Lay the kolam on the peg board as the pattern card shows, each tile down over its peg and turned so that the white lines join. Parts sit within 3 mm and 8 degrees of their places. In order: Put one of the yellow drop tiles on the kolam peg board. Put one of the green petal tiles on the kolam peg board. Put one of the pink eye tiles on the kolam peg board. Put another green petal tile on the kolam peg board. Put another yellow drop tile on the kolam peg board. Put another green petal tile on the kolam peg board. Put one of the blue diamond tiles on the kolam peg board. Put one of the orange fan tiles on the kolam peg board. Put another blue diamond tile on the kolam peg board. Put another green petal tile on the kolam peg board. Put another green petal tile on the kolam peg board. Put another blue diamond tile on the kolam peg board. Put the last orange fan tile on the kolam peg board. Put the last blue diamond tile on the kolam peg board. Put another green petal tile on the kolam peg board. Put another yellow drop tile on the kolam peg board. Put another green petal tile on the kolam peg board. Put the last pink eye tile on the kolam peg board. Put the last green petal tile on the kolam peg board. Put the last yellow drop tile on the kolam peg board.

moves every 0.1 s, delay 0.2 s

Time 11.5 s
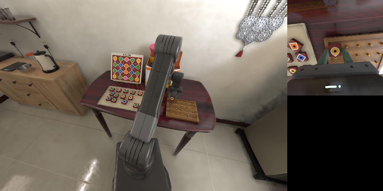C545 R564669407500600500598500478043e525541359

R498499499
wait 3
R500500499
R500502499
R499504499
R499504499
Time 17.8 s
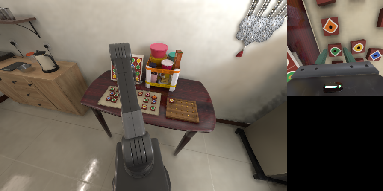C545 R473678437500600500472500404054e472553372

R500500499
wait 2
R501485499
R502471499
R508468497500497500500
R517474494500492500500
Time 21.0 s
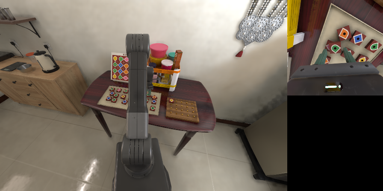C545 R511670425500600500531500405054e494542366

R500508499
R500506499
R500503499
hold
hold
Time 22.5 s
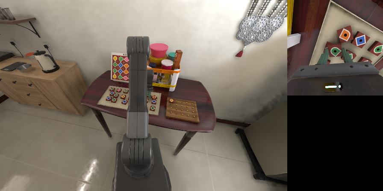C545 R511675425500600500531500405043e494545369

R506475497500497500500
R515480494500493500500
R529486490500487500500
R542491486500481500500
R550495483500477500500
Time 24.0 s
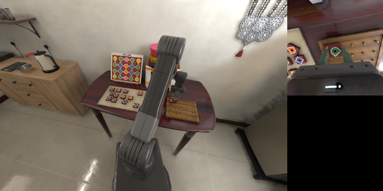C545 R571669406500600500596500473043e528542358

R502500498500499499500
hold
hold
hold
hold
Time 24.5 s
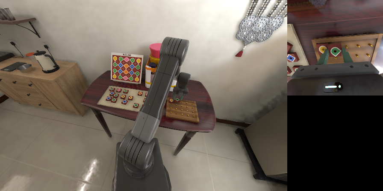C545 R575670405500600500598500479043e531543358

R499499500
R498499500
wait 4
R500501499
R500503499
R499505499
R499505499
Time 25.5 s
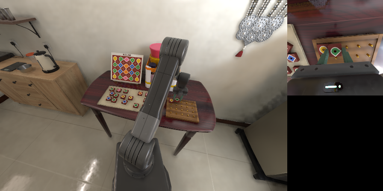C545 R575670405500600500598500479043e531544358

R499505499
R499504499
R498504499
hold
R499501499
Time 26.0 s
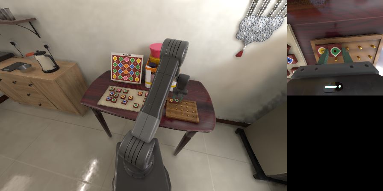C545 R574673405500600500598500479043e532545359

hold
hold
R499498500500500500515
R499498500500500500510
hold
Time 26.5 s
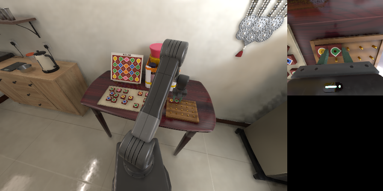C545 R574674405500600500598500479043e532546360

hold
hold
hold
R498491499
R494483500500502500500
R481481504500506500500
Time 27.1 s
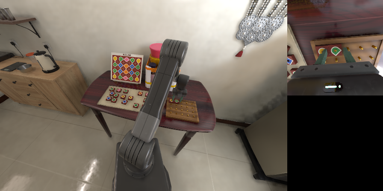C545 R574674405500600500598500479053e532546360

R466484509500510500500
R451489514500515500500
R441493516500518500500
R436496517500519500500
R435498518501520500500
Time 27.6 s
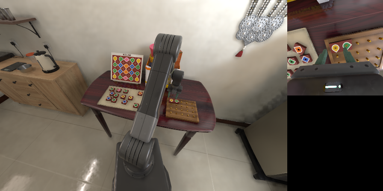C545 R560666409500600500593500464053e522540358

R435499518501520500500
R435499518500520501500
R435499518500520501500
R435500518500520500500
R435500518500520500500
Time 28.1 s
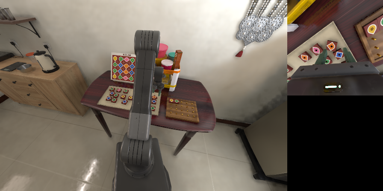C545 R525665419501600500574500433053e502538362

R435499518501520501500
R436499518501520501500
R436500518500520501500
R436502519500520501500
R436505519501520500500
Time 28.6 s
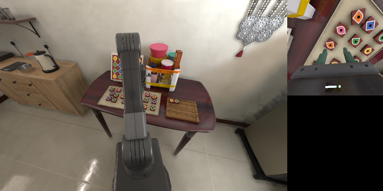C545 R490665430501600500543500410053e482541364

R436509518501520500500
R436512517500520501500
R440513517500519501500
R447513515501517501500
R462510511501512501500
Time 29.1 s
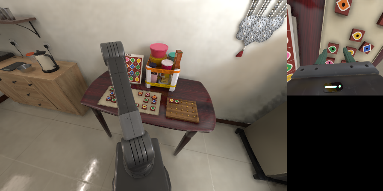C545 R454669440501600500507500400053e463552369

R477506506500507500500
R490503502500504500500
hold
hold
hold
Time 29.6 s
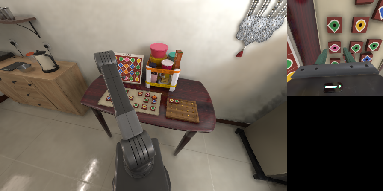C545 R436675445501600500486500401053e453562371

R501499500
hold
R502502499
R503506499500501500500
R503508500
R502507500
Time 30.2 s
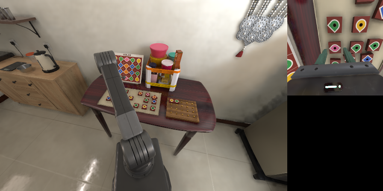C545 R436675445501600500486500401053e453563371

R501504499
hold
hold
R500499499500500501482
hold
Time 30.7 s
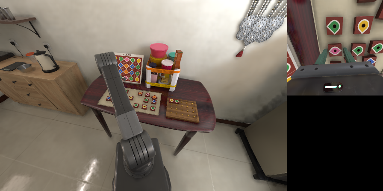C545 R437678445501600500485500401053e453564372

R501499500
hold
hold
hold
hold
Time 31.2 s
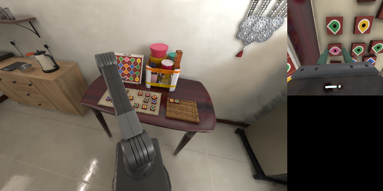C545 R437678445500600500485500401043e453564373

R501499499501501500492
hold
R501499499500500500500
hold
hold
hold
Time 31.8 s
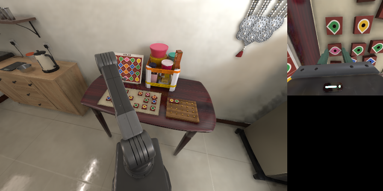C545 R437678445500600500484500401043e453564372

hold
hold
R502499499
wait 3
R500485499
R502471499
R508468497500498500500
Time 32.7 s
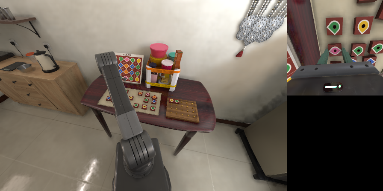C545 R437678445500600500485500401043e453564372

R517474494500495500500
R532481490500491500500
R546488486500487500500
R555494484500484500500
R559497482500483499500
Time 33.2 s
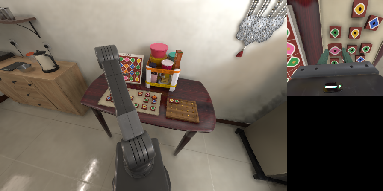C545 R445665443500600500492500400043e459553368

R561499482500483499500
R561499482500482500500
R561499481499482500500
R560499481499483499500
R560499482500483499500
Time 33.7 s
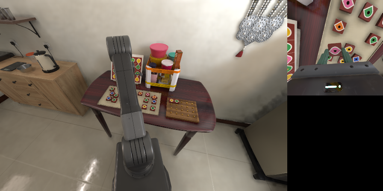C545 R476664434500600501524501403043e476543365

R560499482500482500500
R560499481500482500500
R560500482500483499500
R560500482500483499500
R560499482500482499500
